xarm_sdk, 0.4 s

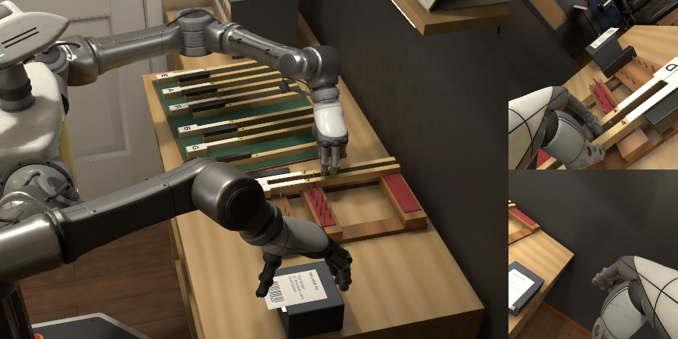R 471 -513 287, 0 0 -100, 100 0 0, 104, tips 9 -10 133, 25 112 135, 7 113 135, -11 113 131. L 686 3 73, 3 -3 -100, 1 100 -3, 14, tips 16 -37 134, 26 -67 136, 7 -67 135, -11 -47 60. Base. Camera 228 -1284 1152, 17 76 -63, 97 -23 -1
right.set_servo_cartesian([471.2, -512.6, 286.9, -179.9, -0.2, 90.0])
right.set_gripper_position(850)
right.move_thumb(8.8, -10.0, 133.1)
right.move_index(24.9, 112.2, 134.9)
right.move_middle(6.5, 112.7, 135.3)
right.move_ring(-11.4, 113.1, 131.3)
left.set_servo_cartesian([686.2, 3.4, 73.2, -178.1, 1.8, 179.3])
left.set_gripper_position(116)
left.move_thumb(16.3, -36.8, 134.4)
left.move_index(26.2, -67.3, 135.7)
left.move_middle(7.3, -66.9, 135.3)
left.move_ring(-10.6, -47.0, 60.1)
base.move(0.0, 0.0, 0.0)

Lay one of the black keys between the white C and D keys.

right.set_servo_cartesian([471.2, -512.6, 286.9, -179.9, -0.1, 90.0])
left.set_servo_cartesian([686.5, 3.7, 77.7, -178.1, 1.8, 179.3])
left.set_gripper_position(146)
left.move_thumb(15.4, -33.6, 134.4)
left.move_index(25.2, -67.9, 135.7)
left.move_middle(6.8, -67.3, 135.3)
left.move_ring(-10.6, -44.3, 66.1)
base.move(-0.1, -0.2, 0.0)
